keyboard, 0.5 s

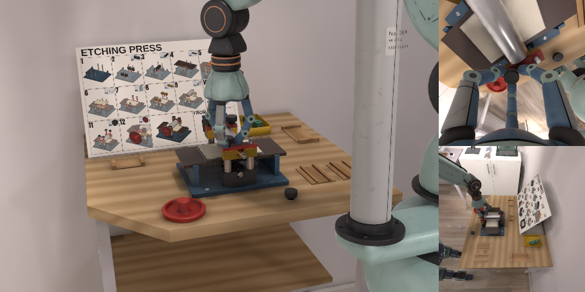R 9 360 965, 0 100 0, 68 0 -73, 26, tips 0 -21 147, 18 10 147, -19 11 147. Base. Camera 482, -1 36 93, 100 2 0

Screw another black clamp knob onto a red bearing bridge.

> e12 x20 thumb 0 12 -7 index -16 -9 -10 middle 16 -8 -10
